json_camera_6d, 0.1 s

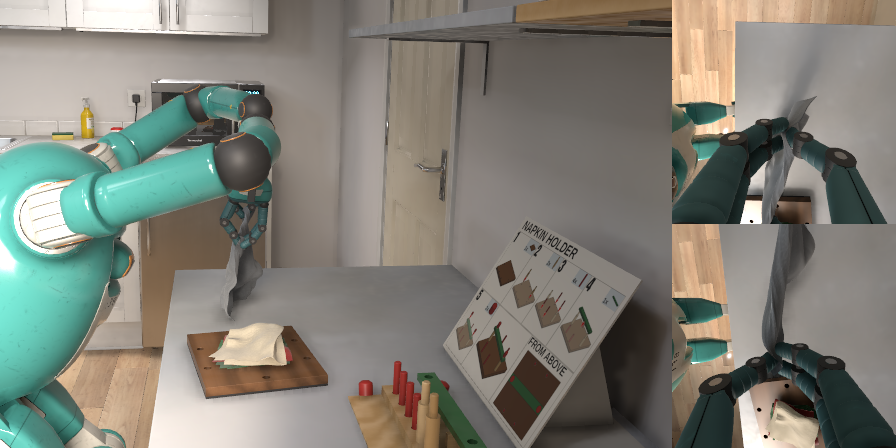R -190 34 1582, -14 93 34, 98 7 20, 0, tips 0 -15 144, 12 -2 145, -12 -2 146. L -212 -32 1740, -16 93 34, 97 9 21, 0, tips 0 7 146, 12 -3 147, -12 -3 148. Base. Camera 559, 3 -98 -22
{"right": {"position": [-0.190, 0.034, 1.582], "rotation": [-0.161, -0.362, 0.918, 0.977, 0.074, 0.200], "gripper": 0.000, "thumb": [0.000, -0.015, 0.144], "index": [0.012, -0.002, 0.145], "middle": [-0.012, -0.002, 0.146]}, "left": {"position": [-0.212, -0.032, 1.740], "rotation": [-0.165, -0.365, 0.916, 0.974, 0.086, 0.210], "gripper": 0.000, "thumb": [0.000, 0.007, 0.146], "index": [0.012, -0.003, 0.147], "middle": [-0.012, -0.003, 0.148]}, "base": [0.000, 0.000, 0.000]}

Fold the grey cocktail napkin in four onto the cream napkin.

{"right": {"position": [-0.174, 0.050, 1.588], "rotation": [-0.159, -0.351, 0.923, 0.975, 0.089, 0.202], "gripper": 0.000, "thumb": [0.000, -0.003, 0.139], "index": [0.012, -0.009, 0.141], "middle": [-0.012, -0.011, 0.141]}, "left": {"position": [-0.196, -0.017, 1.748], "rotation": [-0.164, -0.354, 0.921, 0.972, 0.102, 0.212], "gripper": 0.000, "thumb": [0.000, -0.004, 0.141], "index": [0.012, 0.004, 0.144], "middle": [-0.012, 0.006, 0.143]}, "base": [0.000, 0.000, 0.000]}
